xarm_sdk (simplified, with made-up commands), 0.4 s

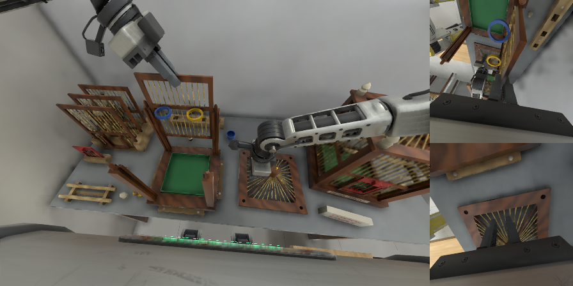R 335 -116 65, 0 0 -100, 100 -2 0, 20. L 425 122 357, -1 -53 -85, 100 -2 0, 5. Base. Head 4 55. Camera 112 5 549, 57 4 -82, 7 -100 0
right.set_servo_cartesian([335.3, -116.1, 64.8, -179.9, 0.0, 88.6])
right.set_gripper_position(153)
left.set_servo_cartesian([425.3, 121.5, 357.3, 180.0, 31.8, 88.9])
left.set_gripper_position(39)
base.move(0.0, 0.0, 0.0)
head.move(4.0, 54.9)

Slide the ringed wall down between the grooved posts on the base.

right.set_servo_cartesian([335.3, -116.2, 65.2, -179.9, 0.0, 88.6])
left.set_servo_cartesian([425.2, 121.6, 284.3, 179.9, 31.8, 88.9])
left.set_gripper_position(0)
base.move(-0.2, 0.0, 0.0)
